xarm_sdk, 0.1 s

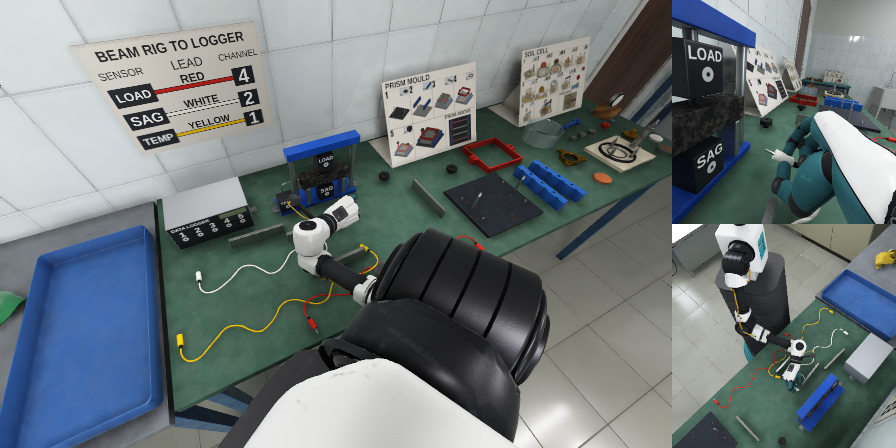R 351 -562 60, 32 -62 -72, -45 -76 46, 0, tips 18 37 104, 19 59 106, 6 45 63, -10 42 56, -22 42 51. Base. Head -55 51. Camera 36 -66 703, 36 -51 -78, -82 -57 0
arm.set_servo_cartesian([351.0, -562.3, 60.2, 147.4, -31.7, -12.1])
arm.set_gripper_position(0)
arm.move_thumb(18.2, 37.3, 103.8)
arm.move_index(18.9, 58.5, 105.5)
arm.move_middle(6.3, 44.6, 62.9)
arm.move_ring(-10.3, 42.0, 56.0)
arm.move_little(-21.8, 41.6, 51.0)
base.move(0.0, 0.0, 0.0)
head.move(-54.9, 51.1)

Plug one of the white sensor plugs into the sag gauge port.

arm.set_servo_cartesian([353.9, -560.7, 59.4, 146.4, -32.0, -10.7])
arm.move_thumb(20.2, 55.3, 94.4)
arm.move_index(22.4, 40.0, 95.1)
arm.move_middle(6.3, 45.2, 62.3)
arm.move_ring(-10.5, 42.2, 55.9)
arm.move_little(-21.4, 41.5, 50.9)
base.move(-0.1, -0.1, 0.0)
head.move(-54.8, 51.1)
